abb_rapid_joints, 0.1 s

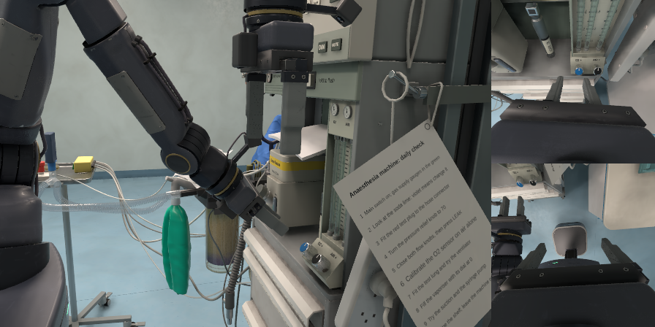R joints -27 23 4 82 -19 86 34, 439 -77 300, 0 0 -100, 0 -100 0, 110. L joints -61 54 -59 122 -19 -20 38, 534 124 105, 75 1 -66, -6 -99 -8, 38. Torso joints 532. Camera 283 -490 360, 29 93 -21, 96 -29 2
T_ROB_R: MoveAbsJ [-26.9,23.3,4.3,81.5,-18.8,86.2,34.0], vmax, fine, tool0;
T_ROB_R: g_MoveTo 110.0;
T_ROB_L: MoveAbsJ [-60.6,53.5,-58.8,122.2,-18.8,-19.9,38.0], vmax, fine, tool0;
T_ROB_L: g_MoveTo 38.4;
Set_torso [531.8];

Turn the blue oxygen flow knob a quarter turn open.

T_ROB_L: MoveAbsJ [-58.3,55.9,-55.1,118.9,-15.0,-18.9,41.7], vmax, fine, tool0;
